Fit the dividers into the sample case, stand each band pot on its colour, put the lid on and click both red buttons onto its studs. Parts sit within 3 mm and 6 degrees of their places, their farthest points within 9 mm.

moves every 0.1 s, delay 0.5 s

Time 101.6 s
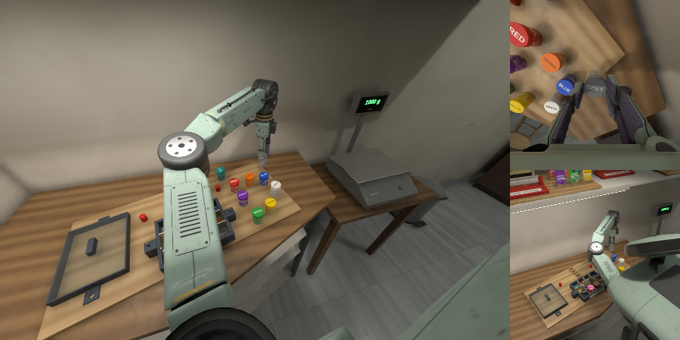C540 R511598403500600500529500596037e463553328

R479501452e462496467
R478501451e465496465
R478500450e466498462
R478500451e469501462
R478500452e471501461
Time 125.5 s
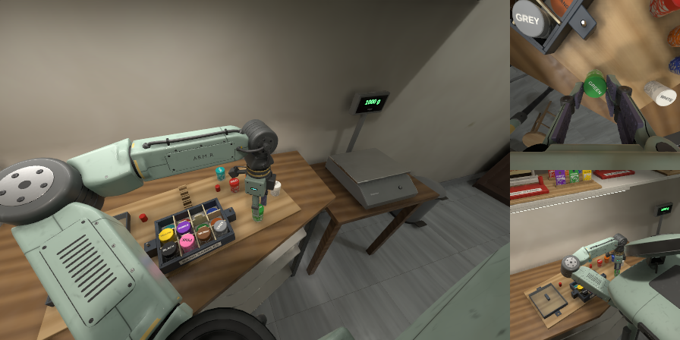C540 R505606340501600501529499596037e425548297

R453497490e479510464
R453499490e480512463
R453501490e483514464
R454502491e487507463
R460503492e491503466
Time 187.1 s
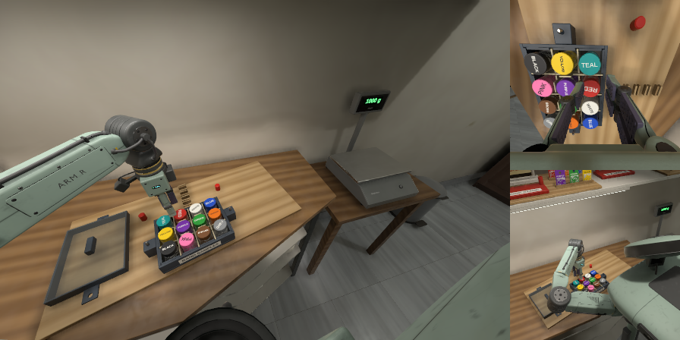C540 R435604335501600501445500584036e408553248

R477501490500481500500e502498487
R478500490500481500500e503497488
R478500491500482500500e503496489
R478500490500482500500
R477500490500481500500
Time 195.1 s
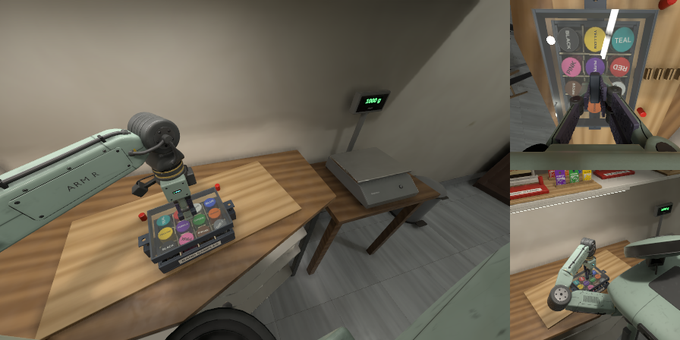C540 R454600328500600500452500588015e409551251

R500512501
R500511500
R500509499
R500507500
R500504500
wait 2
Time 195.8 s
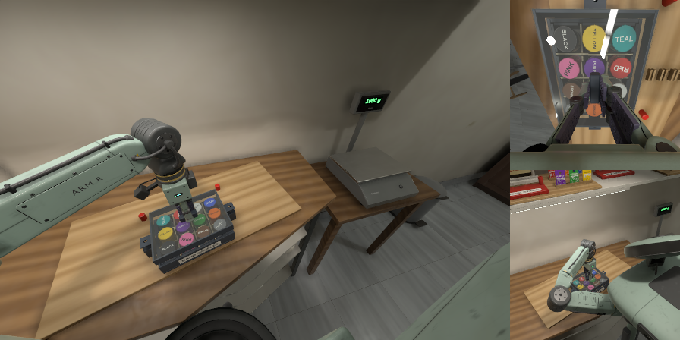C540 R454605328500600499453500588015e408553251

R500501500500500500520
hold
hold
hold
hold
hold
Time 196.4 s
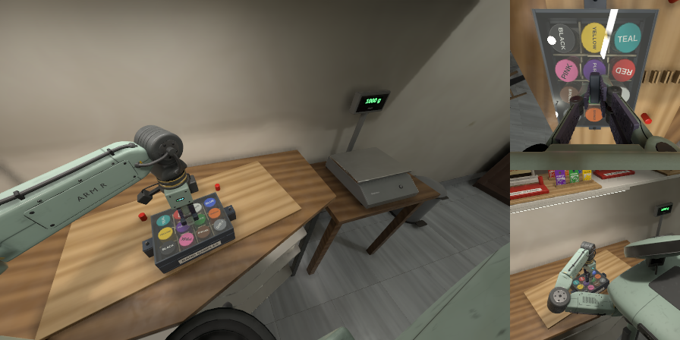C540 R454607328500600500453500588015e408555251

hold
hold
R500495500
R500490500e502493499
R500486500e503490499
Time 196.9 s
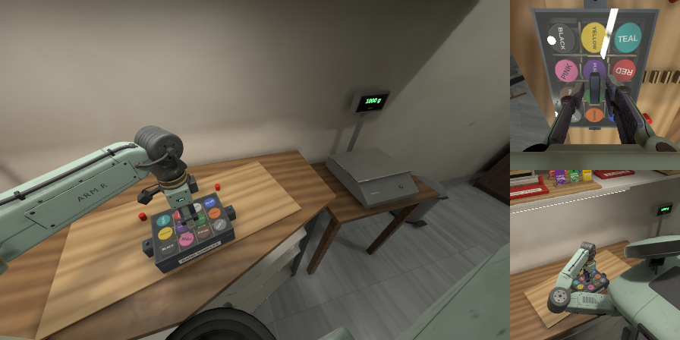C540 R454607328500600500453500588036e408555251

R498485500
R489485503500498500500
R478487506500495500500
R466492510500493500500
R457496512500492500500e499502495
R454499513500492500500e499503497
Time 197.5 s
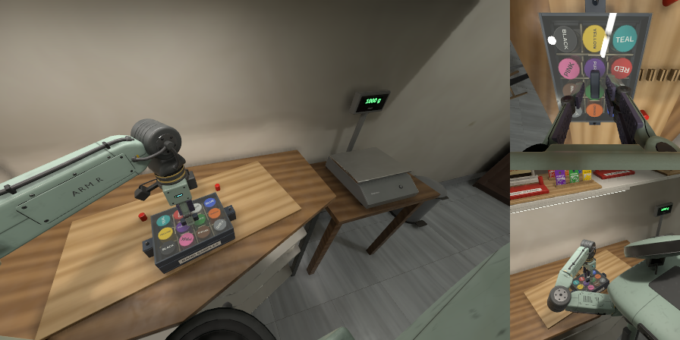C540 R453602328500600500453500588036e408552251

R452500513500492500500e499503499
R452502513500492500500e499503502
R453504513500492501500e499504504
R456511512500492501500e498507506
R459519511501492501500e497511506
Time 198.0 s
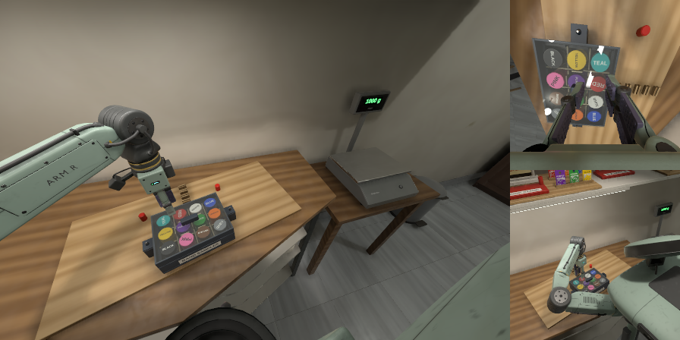C540 R435598334501600500442501582036e408552249

R471527508501492501500e496515504
R484531505500494501500e497513502
R492526503500496501500e497512501
R497518501e498508499
R500509501501499500500
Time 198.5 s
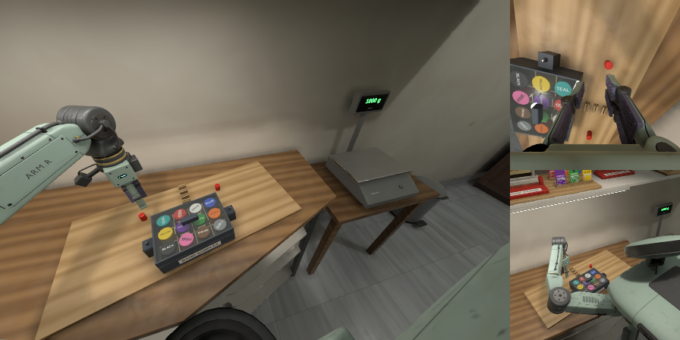C540 R410602340501600500430501572036e407556251

R500502500
hold
hold
hold
hold
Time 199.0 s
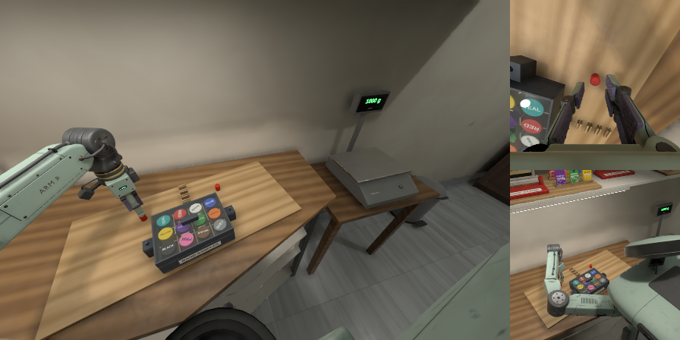C540 R405614342501600500425501567036e406561252

hold
R500511500500500501500
R499520500
R500520500
R500514499
R500508499
R500503500
hold
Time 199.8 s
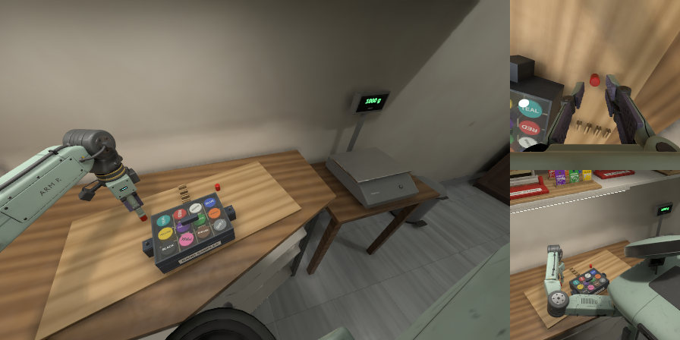C540 R405617342500600500425500567036e405563252

R500499500500500500464
hold
R500500500
hold
hold
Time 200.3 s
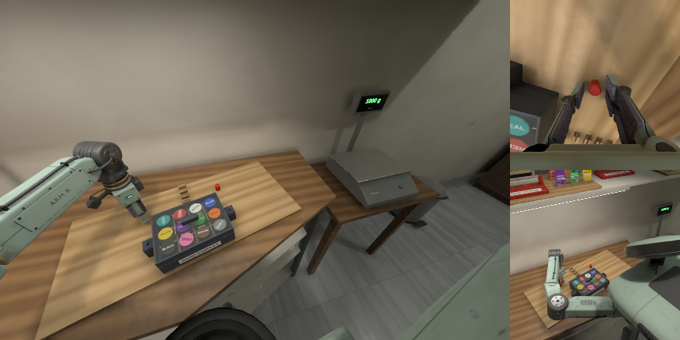C540 R405622342500600500425500567036e405566251

hold
hold
hold
hold
hold
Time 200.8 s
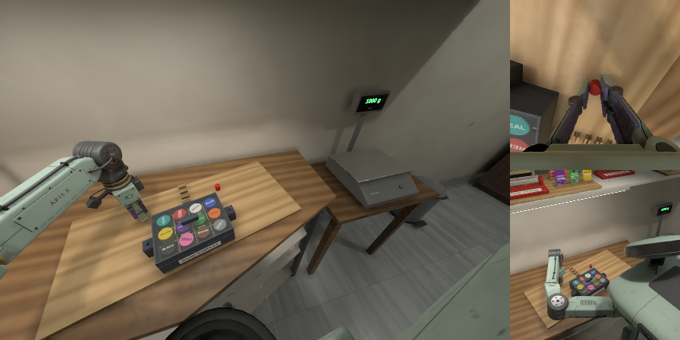C540 R405622342500600500425500567018e405566251

R500495500
R500489500
R500483500e502489502
R501478499e503485501
R504468495e504481498
R509461489
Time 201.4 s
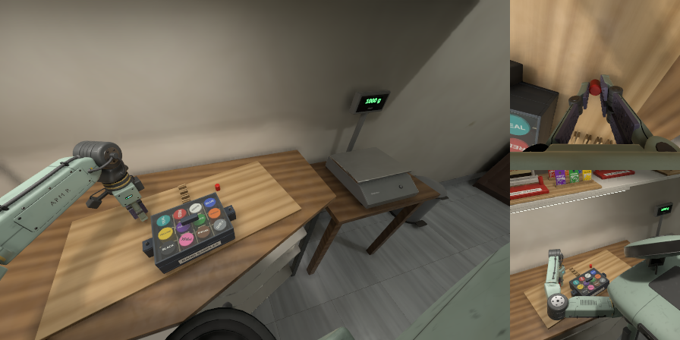C540 R405622342500600500425500567018e405565251

R518465478
R525477468
R529489463e505491467
R530497463e505495467
R528502465e505499470
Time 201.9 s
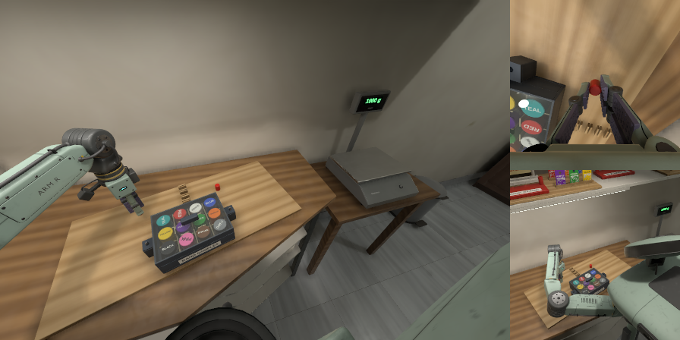C540 R406609340500600500425500567018e407557249

R525506469499500499500e504502473
R517508479e503503483
R510509488
R504506495
hold
